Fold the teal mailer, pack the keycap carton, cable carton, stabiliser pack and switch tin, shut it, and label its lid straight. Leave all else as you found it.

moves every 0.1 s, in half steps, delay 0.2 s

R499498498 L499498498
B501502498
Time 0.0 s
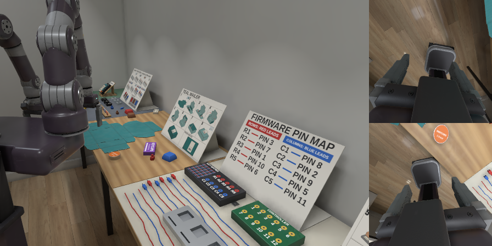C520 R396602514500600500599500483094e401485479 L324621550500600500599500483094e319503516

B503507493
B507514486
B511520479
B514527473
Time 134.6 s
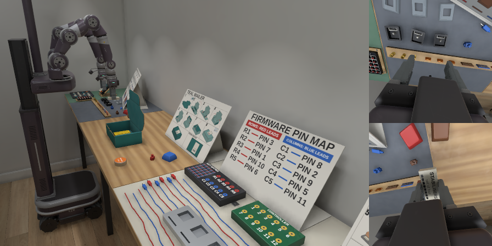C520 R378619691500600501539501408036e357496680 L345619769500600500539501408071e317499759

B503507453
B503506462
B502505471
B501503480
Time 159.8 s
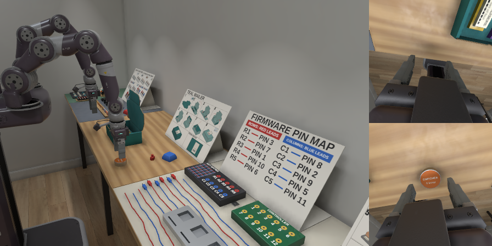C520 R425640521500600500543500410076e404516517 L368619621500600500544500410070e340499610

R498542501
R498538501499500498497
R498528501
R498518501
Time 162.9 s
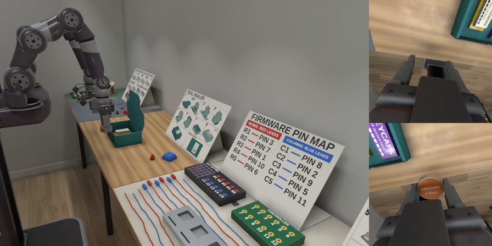C520 R405619544500600500543500410056e384496532 L368619621500600500544500410070e340499610

R523512570
R530514587502498499500
R531514595
R531514597
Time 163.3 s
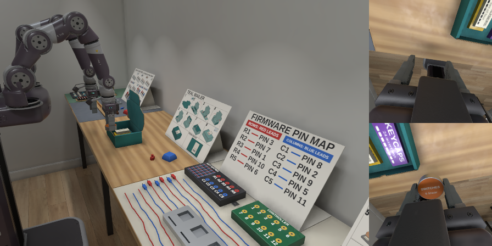C520 R410622558500600499544500410056e386502541 L368619621500600500544500410070e340499610

R530516593
R531522589
R526544574
R518566555
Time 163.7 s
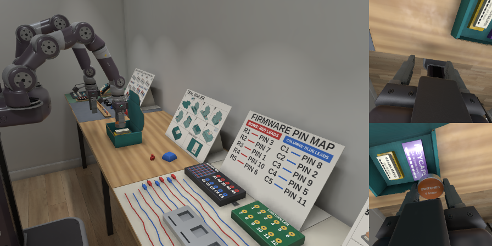C520 R417626579500600499544499410056e388512552 L368619621500600500544500410070e340499610

R509568529
R502556508
R499542498
R497532497
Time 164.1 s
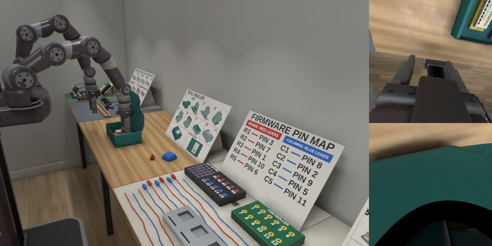C520 R420640586500600500544500410056e391526558 L368619621500600500544500410070e340499610

R499522498
R499514498500498500513
R499506498
hold
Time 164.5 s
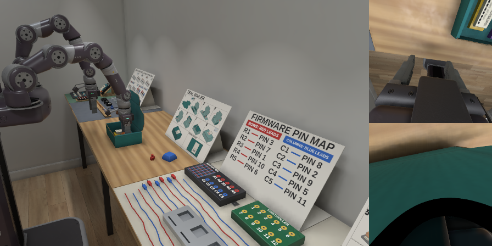C520 R420645586500600500545500411066e392530559 L368619621500600500544500410070e340499610

hold
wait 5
R499498496
hold
hold
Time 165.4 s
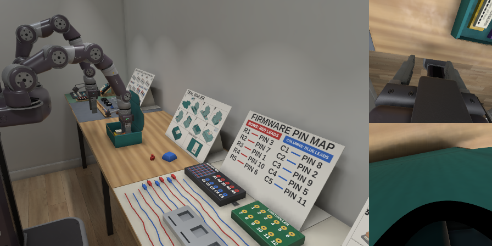C520 R420646586500600500545500411069e392531559 L368619621500600500544500410070e340499610

hold
R497470499 L511488507508504485489
R497444499 L525478513514508470470
R497426499 L531472517519512462500
R497420499 L534468521523514459500
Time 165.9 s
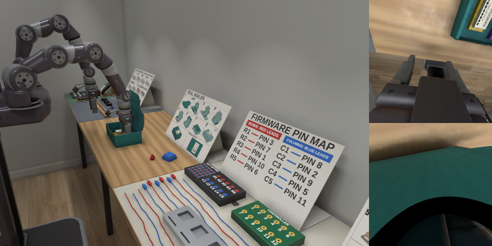C520 R420642586500600500545500411069e391526558 L370618623508600503542500409047e337497609

R501426496502500499487 L537468517521512460480
R501452485504498494500 L530474514519508469500
R502476474506498492500 L521480512517506476500
R500484468507498489500 L518482511514506479500
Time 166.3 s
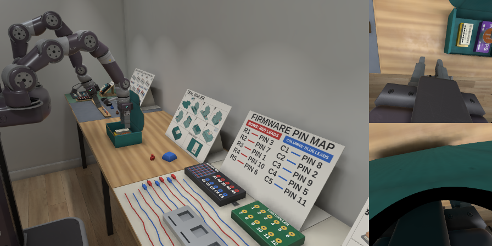C520 R420626585501600502545501411058e388514554 L377612627537592516534503406020e330495606

R500484468509496489500 L518482509512506479500
R498484469509496489500e498484488 L515482508513506481500e431536469
R501476456511494482488 L524474496516524484495e436526472
R503462432516490470500e483450447 L536458474522556491500e496486501
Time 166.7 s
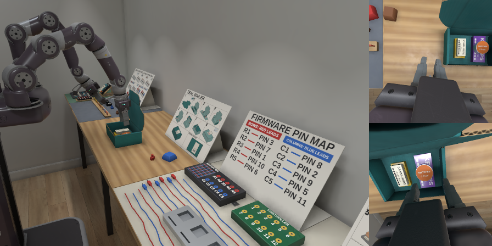C520 R421623579509599508548503412056e386507549 L381608629551583523531508405020e323499603

R505458431517490467488 L541458464524568496495e531462517
R503472442512494473500 L536472468519556500500
R504476455507496477500 L527476474513546500500
R503478457506496479500 L520478479513542500500
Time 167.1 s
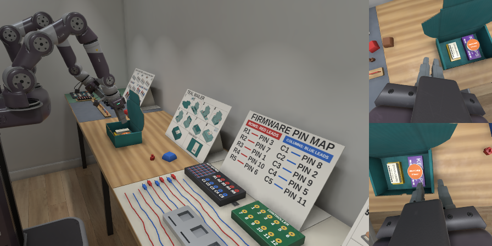C520 R421616567528594521554503416032e382497538 L389600625564576514494522403010e324495604

R501474451505496475488 L524474476515548500500
R501464432505498465500 L535464464521564500500
R508458432502484461500 L546456454525578500490
R518466471495450470500 L556452444523580501500
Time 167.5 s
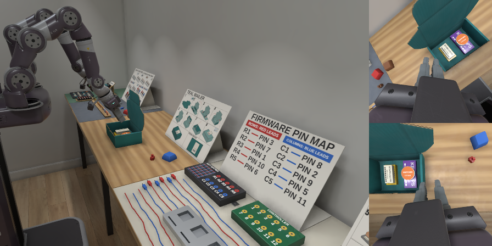C520 R422610556544586526556496417020e380494530 L395595619565576499460533414010e327491606

R527478506486424477505 L564456437518570505500
R530482516483416480500 L572466435509550510500
R530482516484414482506e506508458 L577472431500528515500
R530482516484412484500e513510469 L577474431495512516500e527506485
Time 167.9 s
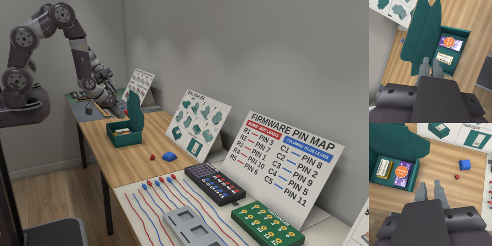C520 R426604552547577543582479447026e383492520 L409585607557579478422542453010e336486605

R533482517484414488503e537508484 L568476436492504515500e548520478
R540486521485418499500 L554482451494500513500
R550494526483426507500 L538490467494498508500
R563504532483448526500 L520496483
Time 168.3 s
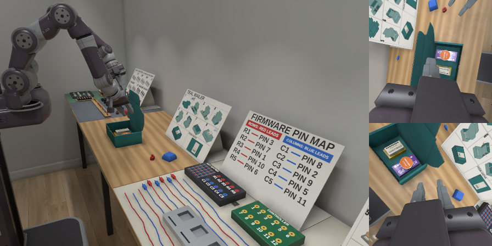C520 R434600556521579557594467510030e390495516 L425580593545584470414531459000e346490600

R570510534482472542500 L505496496498500501500
R551522528483488537500
R526526523488496523500
R507516515495500510500
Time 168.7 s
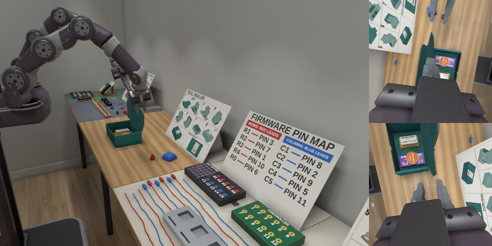C520 R449602562484586548589492544030e405512522 L429580590542585469413527458000e348491599

hold
hold
hold
hold
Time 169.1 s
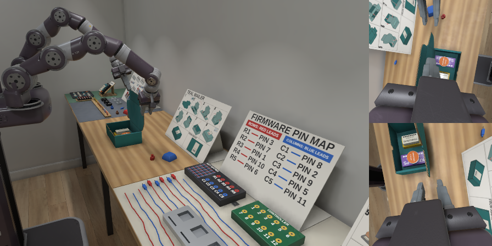C520 R451605564477587545589500545030e408517524 L429579589542585469414527458000e348491599

hold
R497498503 L496498501
hold
R496498501
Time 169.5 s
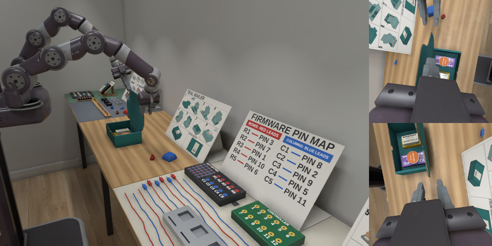C520 R451605565477586545589500545030e408517524 L429579590542585469413527458000e348491600

hold
hold
R486518515500502500500 Le496510501
R476536531
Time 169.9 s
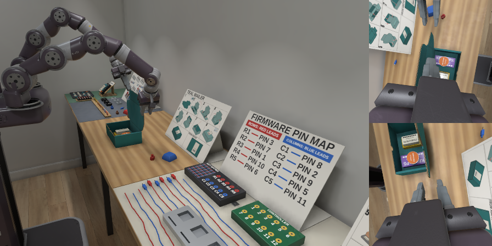C520 R451605565478586545589500545030e408517524 L429579590542585469414527458000e348491600

R477540533498502501500
R485536524498500501492
R488532516500500500500
R491522511
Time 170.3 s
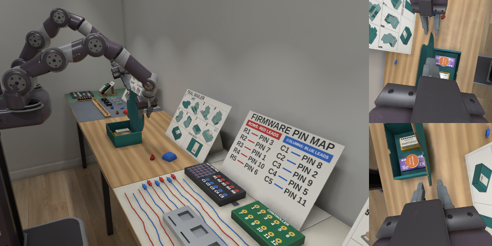C520 R447614571477587544590501544029e408521528 L428579590542585468414527458000e347492599

R494510506
R496502501
hold
R498498501500500500478
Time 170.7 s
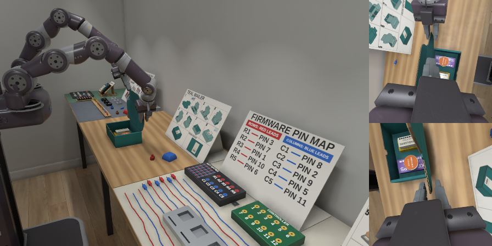C520 R446617572478587545590501544022e408523529 L429579590542585469414527458000e347492599

hold
hold
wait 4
R493498498504500494500
R488498495508500487500
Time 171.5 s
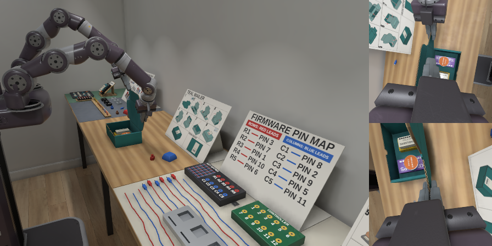C520 R446617572477587545590501544007e408523529 L429579590542585469414527458000e347492599

R483498493510500480500
R482500491511500475500 L500498500
R483500493509500476500 L513506494
R487502494507500481500 L525516488
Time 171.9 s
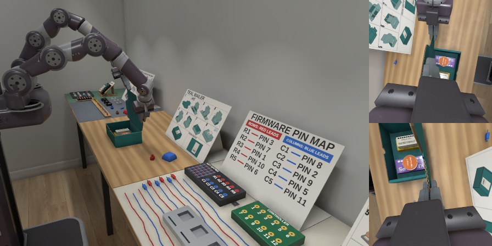C520 R444617572487586550589488543007e405516527 L429579590542585468413527458000e347492600

R492500496505500490500 L520532491
R497500499501500496500 L508542498
L493532498
L486514496
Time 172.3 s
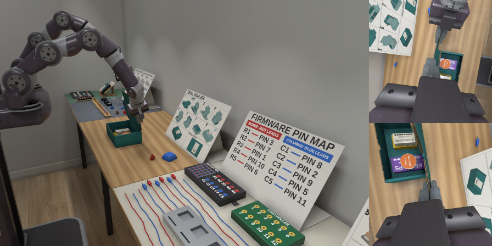C520 R442617570497584554588476542007e403514526 L433585588542585468413527458000e353497599

L481506493
L480502492
L477502488
L475506487
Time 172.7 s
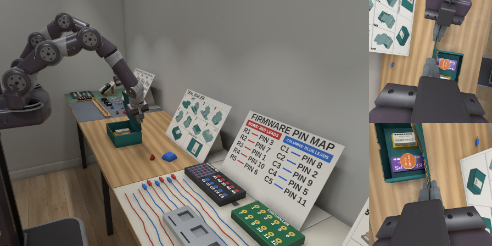C520 R442617570497584554587476543007e403514526 L430588587542585469414528458000e352497599

R498498501 L471510488
L469516487
L469526487
L469538487
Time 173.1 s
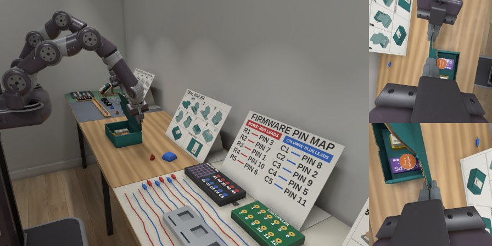C520 R441618570497584554587476543007e403514526 L426590584543585469414528458000e349495597

L474550491
L482554495
L492550501
L497544503
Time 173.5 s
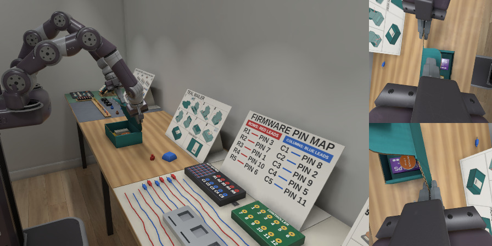C520 R441618570497584554587475543007e403514526 L421598582543585468414528458000e351498597

L502540506
L507538508
L511534509
L511524507
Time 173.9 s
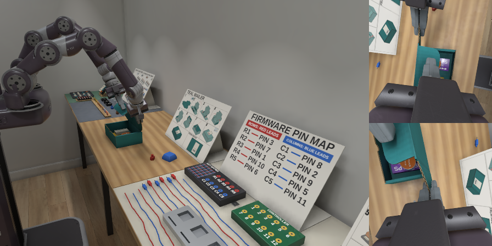C520 R441618570498584554587475543007e403514526 L422606582543585469414528458000e355504597

L496502499
L483480493
L480458492
L481446500499500498512
